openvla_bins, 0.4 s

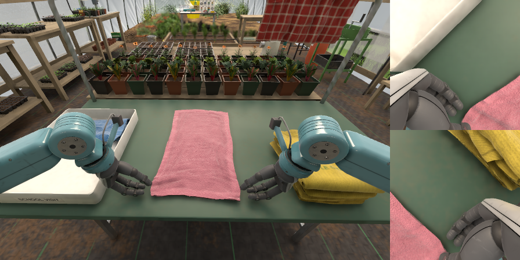R 145 160 448, -76 49 42, 65 55 53, 22, tips 15 28 124, 21 65 125, 4 66 125. L -142 152 456, 76 49 43, 65 -55 -52, 22, tips 15 -28 124, 21 -65 125, 4 -65 125. Base. Head 0 40. Camera 452, 0 -77 -64

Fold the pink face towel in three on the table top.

129 116 119 141 118 103 59 128 128 128 128 128 128 128 128 128 127 117 118 140 142 154 60 128 128 128 128 128 128 128 128 128 128 128 128 128 128
